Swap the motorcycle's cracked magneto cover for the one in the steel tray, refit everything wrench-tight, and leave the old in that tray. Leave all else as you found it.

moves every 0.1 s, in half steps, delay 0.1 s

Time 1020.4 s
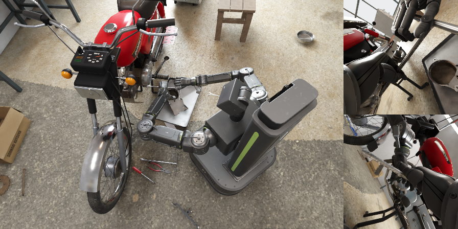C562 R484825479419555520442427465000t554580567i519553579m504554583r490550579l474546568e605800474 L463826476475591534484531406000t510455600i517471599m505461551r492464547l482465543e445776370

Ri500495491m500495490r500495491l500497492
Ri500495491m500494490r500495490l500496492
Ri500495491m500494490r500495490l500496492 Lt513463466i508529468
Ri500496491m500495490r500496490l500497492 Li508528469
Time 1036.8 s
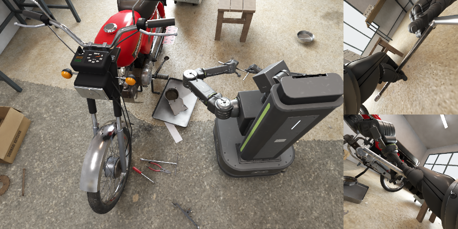C562 R612826503426562525450424541000t553581566i519538547m504537545r489536539l476538544e714790446 L592827513499597526445521419000t509454599i517475596m505461550r492464547l482465543e510778457

R489558498497500495500 L489564498491500498500
R486572498495500493500 L486578495490502496500
R484582497494500492500 L484590494490502496500
R483586498494500492500r500502499 L484594494488502495500e502540489
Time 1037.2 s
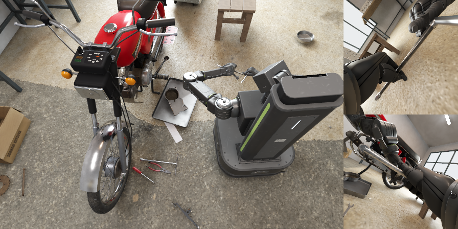C562 R610836503427565523448426542000t553581566i519538547m504537545r489536539l476538544e711794447 L590837513500598522446518418000t509454599i517474597m505461550r492464547l482465543e509783456

R483586498495500490500i500502500l499500499 L484594494488502495500e504536490
R482584500495500490500i500501500m500501500r500501501l499500500 L483592495488502495500t510466472i506524474e505534491
R483586498494500489500m500501499 L483592495490502496500e506536490
R483586498494500489500r500501500 L484594494490502496500e511538491
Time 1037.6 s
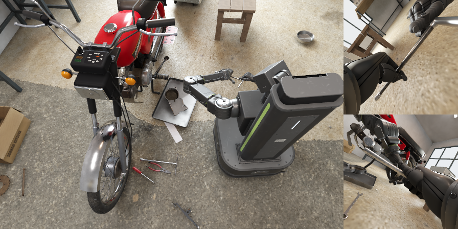C562 R607851503430569521444430545000t553581566i519538547m504537545r489535540l475537544e705800449 L588854512502599515446514417000t509454599i517475596m505462550r492464547l482465543e510789454

R484586500495500490500 L484594494490502496500
R484588500497500492500i500502499m500502499r500501498l500501499 L486596495490504496500
R487590502498500493500r500502498 L490598496491504498500
R492592501501498493500 L493598496493504499500
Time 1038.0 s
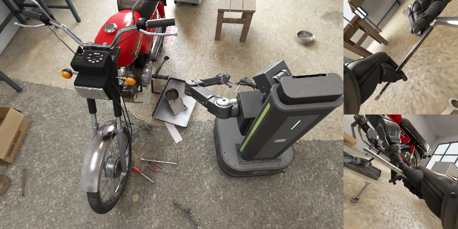C562 R605866503434572519441434546000t553581566i519538546m504537544r489535540l475538544e698806451 L585870512504599509445510417000t510454599i517475596m505462550r492464547l482465543e512796452

R496582502i500501500m500501500r500501501l501500500 L495586496494502500500
R499566502r500501501 L498568496496502502500
R499540502503500497500 L500540497
Ri500502500m500502500r500502498l499501499 Lt510467473i506524475
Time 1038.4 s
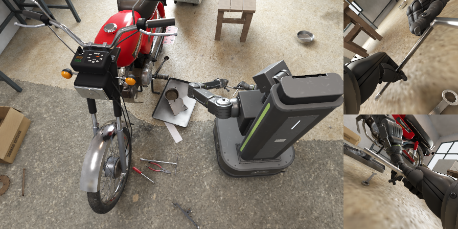C562 R604879503435574518439435546000t553581566i519538546m504537544r489535540l476537544e690812452 L584884511504600505445507417000t510453598i517475596m505462550r492464547l482465543e517803452

Ri500501500m500501500r500501500l499500500
Rr500501500
Ri500502500m500502500r500501500 Lt510468474i507525473
hold
Ri501503500m500503499r500502498l500501498
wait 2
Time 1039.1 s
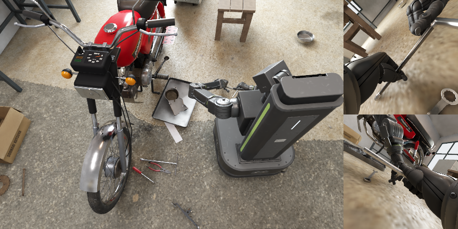C562 R604881503436574519439435545000t553581567i519538547m504537544r490536540l475537543e688813451 L584885511504600505445507417000t510454599i517474597m505462550r492464547l482465543e518804451

Lt509469476i505521480m501500502
Lt505483491i501505497m501500503
Rl500501499 Lt503509505i497475511m501501504r500501501l500500501
Lt502542507i495451509m500502510r500502505l501502502
Lt501546505i495443504m500502511r500502507l500501504
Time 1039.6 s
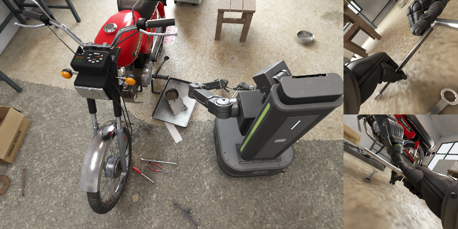C562 R604881503436574519439435545000t553581567i520538547m504537544r490536539l475537543e688813451 L584885511504600505445507417000t509456600i516470600m505461550r492464547l482465543e518804451

Lt503543503i497452501l500501504
Lt503527496i500477496r500501504l500501503
Rt499501500 Lm500499506r500500502l500500502
Rt497502499 Lt502509498m500499507l501501503
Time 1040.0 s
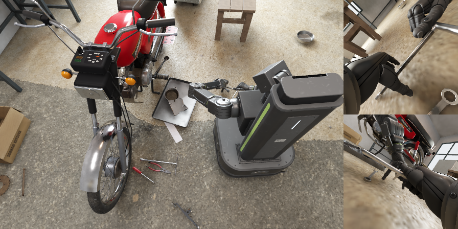C562 R604881503436574519438435544000t554581567i520538547m504537544r490536539l475537543e688813451 L584884511504600506444507417050t511502605i512414605m505464557r492466554l482466547e518803451

Lm500499507
Rt498501500 Lm499499508
Rt498501500 L501504498t500492501i500503501m499499505
L501496498t500489498i500508501m500499504
L504486495497500497500t500488494i500511496m500499503
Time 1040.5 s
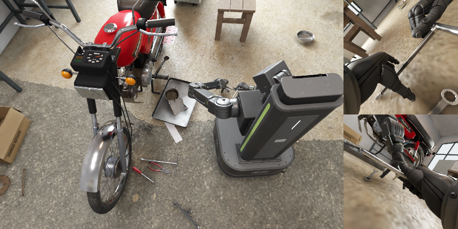C562 R604881503436574519438435544000t551582567i520538547m504537544r490536539l475537543e688813451 L584884511504600506444507417059t513509604i513411604m505464560r492466556l482467550e518803452

Rl500501499 L513480488489502491500t500488488i500512491
L523478480481504486500t500489489i500512487m500500501e503462524
L531480474473506479500t501488492i501510490e509452532
Rl500501499 L532484472473506476500t501489496i501510495e517448536
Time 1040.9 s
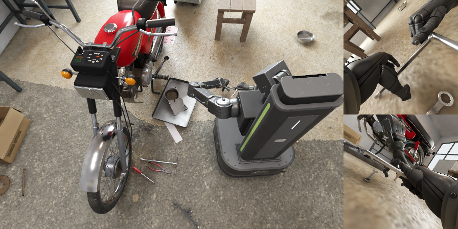C562 R604881503436574519438435545000t550583567i520539547m504538544r490536539l475537542e688813452 L586882510508600501444505418034t513492594i513428597m505463562r492466556l482467550e517800453

L528488474476506479500i501510499e521452534
L520490483482504484500i500505500e520460528
Rl500501499 L512492489489502491500t500499500i500505500e515474519
L504496495494500495500i500504500e509486511
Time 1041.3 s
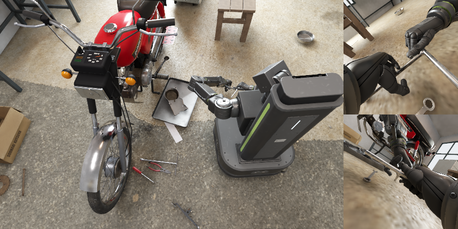C562 R604881503436574519438435545000t550583567i520539547m504538544r490536539l476537542e688813452 L591880505520597486441501419018t514482590i514440592m505463562r492466556l482467550e520793458

Lt500499500
Lt500497500
L501498498i500503499
Rl499501499 Lt501491497i502510496m500500498r500500498l500500498
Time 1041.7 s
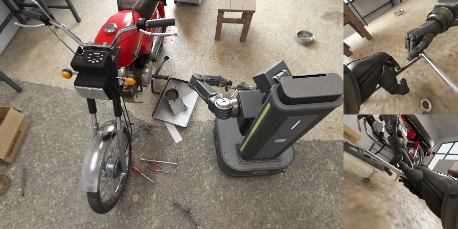C562 R604881503436574519438435545000t550583567i520539547m504538544r490536539l476537542e688813452 L592879504522596484441500419014t514480590i514443592m505463562r492466556l482467550e521791460

Lt501496500i501505500m500500501r499500500l500499500
Li500504501m500500501l500500501
Lt500499501i499497501m500500501r500500501l500500501
Rl500501499
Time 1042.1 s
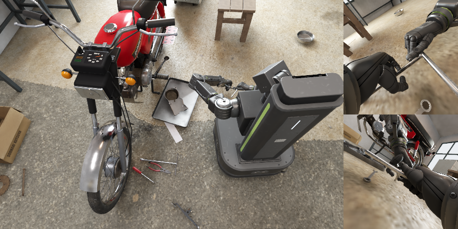C562 R604881503436574519438435545000t550583567i520539547m504538544r490536539l475537542e688813452 L592879504522596484441500419006t515475589i515449591m505464562r492466555l482467549e521791460

Lt500497500
Lt500496500i500499500
hold
Rl500501499 Lt500497500
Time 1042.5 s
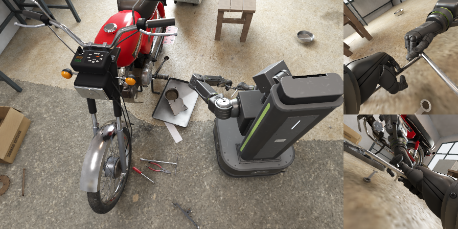C562 R604881503436574519438435545000t550583567i520539547m504538544r490536539l475537541e688813452 L592879504522596484441500419005t515472590i515446591m505464562r492466556l482467550e521791460

Lt500498500
hold
Lt500498500
Rl500501499 Lt500498500
Lt500498500
Lt500497500
hold
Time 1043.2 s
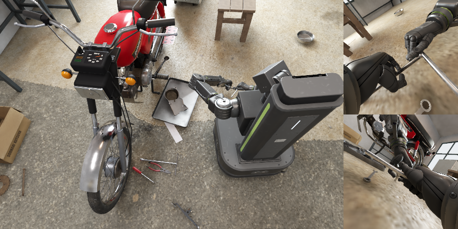C562 R604881503436574519438435545000t550583567i520539547m504538544r490536539l475537541e688813452 L592879504522596484441500419001t515468590i515446591m505464562r492466556l482467550e521791460

Rl500501499 Lt500498500
Lt500497500
Lt500500499i500502499
Lt502490493i502512494m500500498r500500498l500500499
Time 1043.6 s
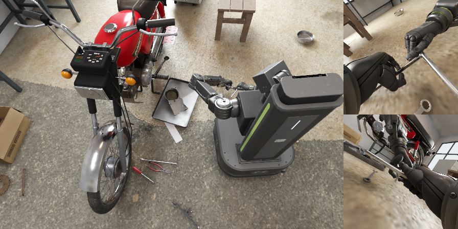C562 R604881503436574519438435545000t550583567i520539547m504538544r490536539l476536541e688813452 L592879504522596484441500419000t515465591i515446591m505464562r492466556l482467550e521791460

Lt504481484i505520487m500500497l500500498
Lt505476479i506523482r500500497l501500498
Li505521484m500500498l501500498
Lt505476479i505520484m500500498r500500498l501500498
